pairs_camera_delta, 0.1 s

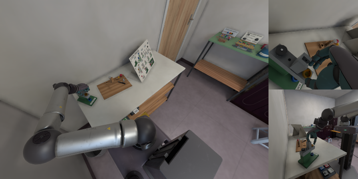R -414 28 811, 0 60 80, 26 -77 58, 28, tips 15 26 124, 24 69 126, 7 69 126, -10 41 66, -22 39 59. Base. Camera 804, 0 -60 -80

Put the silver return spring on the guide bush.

position x=+0 y=+0 z=+1 grip=+3 thumb thumb_x=+0 thumb_y=-2 thumb_z=+0 index index_x=+0 index_y=+2 index_z=+0 middle middle_x=+0 middle_y=+2 middle_z=+0 ring ring_x=+0 ring_y=+0 ring_z=+0 little little_x=+0 little_y=+0 little_z=+0 | base forward=+0 left=+0 turn_left=+0.0
